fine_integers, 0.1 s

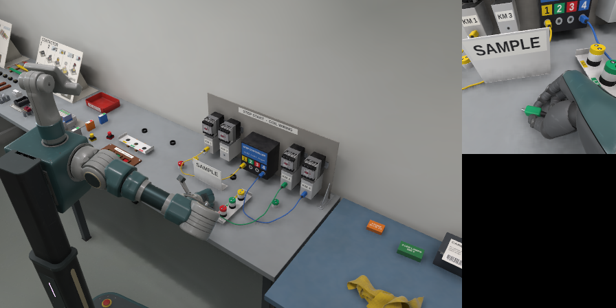R 447 -265 14, 39 54 -75, 82 -58 2, 2, tips 16 34 124, 16 59 125, 7 44 67, -9 40 59, -21 40 54. Base. Camera -674 -985 1255, 71 36 -61, 44 -90 -2
44680,-26548,1369,-23726,-12355,-9150,230,1596,3410,12395,1578,5886,12468,668,4394,6738,-949,4002,5906,-2098,3951,5373,0,0,0

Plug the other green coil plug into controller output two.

44635,-26836,2498,-23879,-11988,-9203,56,1613,4711,11990,1778,4652,12002,666,4391,6509,-953,4107,5696,-2098,4052,5234,15,-8,-1
